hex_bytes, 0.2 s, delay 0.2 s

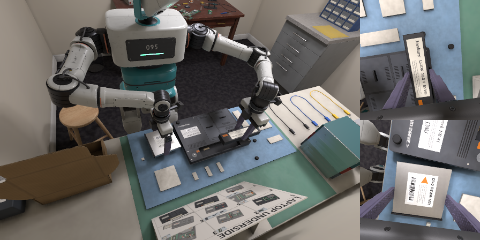R -21 723 458, 0 100 -1, 44 -1 -90, 127. L 349 669 492, -1 100 0, 37 0 -93, 49. Base. Camera 1631, 7 77 63, 100 -9 0

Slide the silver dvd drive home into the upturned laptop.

7FB804807800800800240800800800800800800B4A800800800
